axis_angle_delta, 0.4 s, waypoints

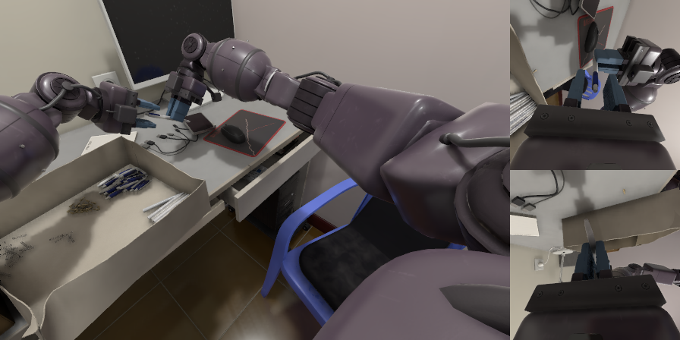R 849 -278 146, -10 64 -77, -99 -15 0, 8. L 836 -209 177, 11 -84 -53, 9 -52 85, 33. Camera 298 -57 443, 55 -51 -67, -68 -73 0

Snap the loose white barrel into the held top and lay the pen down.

right position: -0.9 -1.5 -1.9; rotation: -0.73 -0.03 -0.68 13.9; gripper: 0.0
left position: -0.8 5.9 4.3
